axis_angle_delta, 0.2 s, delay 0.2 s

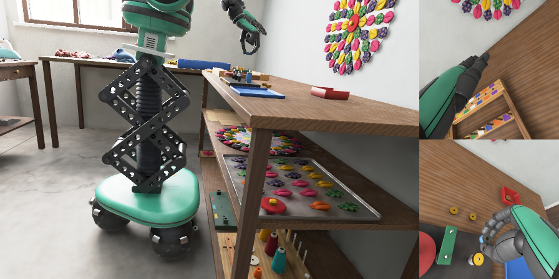R 405 32 953, 0 1 -100, 95 -31 0, 14, tips 14 33 124, 24 61 124, 6 62 125, -10 43 56, -22 42 51. L 471 392 1053, 0 0 -100, -100 0 0, 29, tips 56 -104 74, 27 -143 97, 5 -153 102, -18 -145 97, -39 -121 88. Base. Camera 144 -1160 916, 10 94 -31, 99 -7 9

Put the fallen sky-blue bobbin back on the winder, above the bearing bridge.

right position: -3.4 5.9 -3.4; rotation: -0.02 0.01 -1.00 13.5; gripper: 0.0; thumb: 0.2 1.7 -0.6; index: -0.2 -0.8 -0.3; middle: 0.0 -0.7 -0.3; ring: 0.0 0.0 0.0; little: 0.1 0.0 0.0
left position: 0.0 0.0 0.0; rotation: -0.85 -0.53 -0.04 0.1; gripper: 3.0; thumb: 0.0 0.0 0.0; index: 0.0 -0.1 0.0; middle: 0.0 0.0 0.0; ring: 0.0 0.0 0.0; little: 0.0 -0.2 -0.3
base: 0.0 0.0 0.0
